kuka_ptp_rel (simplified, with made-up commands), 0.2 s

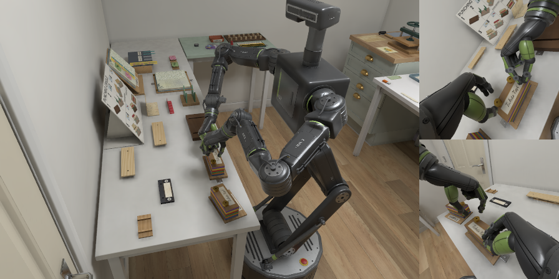R joints 79 57 -113 118 77 -10 49, 370 -60 82, -31 64 -70, 90 44 0, 0, tips 15 40 124, 24 50 125, 6 48 124, -10 41 60, -21 40 55. L joints 68 35 -82 127 40 -79 62, 399 30 116, 0 1 -100, -88 48 0, 32, tips 15 -24 124, 24 -70 125, 6 -70 125, -10 -41 67, -21 -39 60. Torso joints 477. Base. Camera 636 999 927, -18 -78 -60, -98 21 1

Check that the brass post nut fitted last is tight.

R: PTP_REL {A1 -0.79, A2 -0.83, A3 -0.44, A4 -1.28, A5 0.36, A6 0.97, A7 -0.89}
L: PTP_REL {A1 0.01, A2 -0.01, A3 0.01, A4 -0.25, A5 0.11, A6 0.17, A7 -0.15}
L: GRIP(31.9)
